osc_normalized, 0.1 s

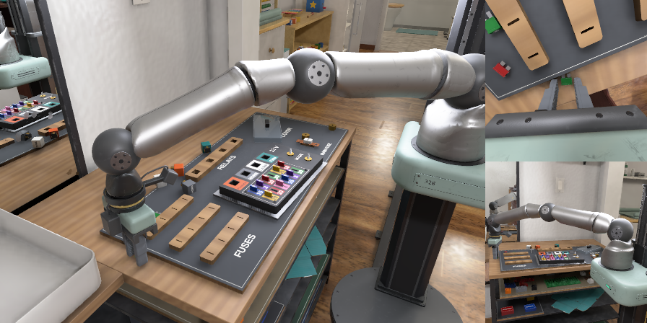R 573 -498 15, 0 0 -100, 32 95 0, 26. Base. Camera 948 -71 521, -77 -41 -49, -47 88 0

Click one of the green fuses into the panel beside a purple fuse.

[0.002, -0.001, -0.008, 0.000, 0.000, 0.000, 0.53, 0.000, 0.000, 0.000]
